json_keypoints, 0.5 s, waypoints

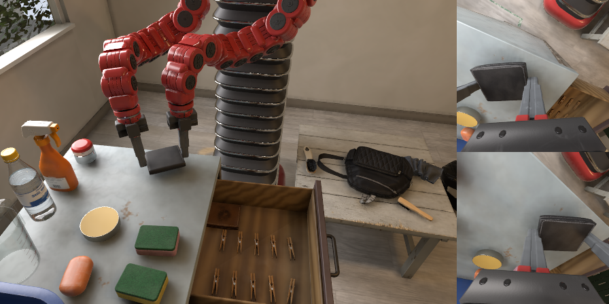R 585 -226 881, 20 18 -96, -55 84 4, 0. L 518 -118 879, 14 2 -99, -53 85 -6, 0. Camera 1212 160 1524, -74 -15 -66, -20 98 0
{"right": {"points": [561.1, -246.9, 997.1, 590.2, -234.1, 881.0, 579.2, -217.4, 881.8]}, "left": {"points": [501.5, -120.3, 998.1, 513.2, -109.6, 878.7, 523.8, -126.5, 879.9]}}

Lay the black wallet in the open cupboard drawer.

{"right": {"points": [555.3, -129.1, 996.7, 584.4, -119.0, 880.3, 576.5, -100.6, 881.6]}, "left": {"points": [519.5, -1.3, 999.7, 534.4, 6.6, 880.4, 541.8, -11.9, 881.8]}}
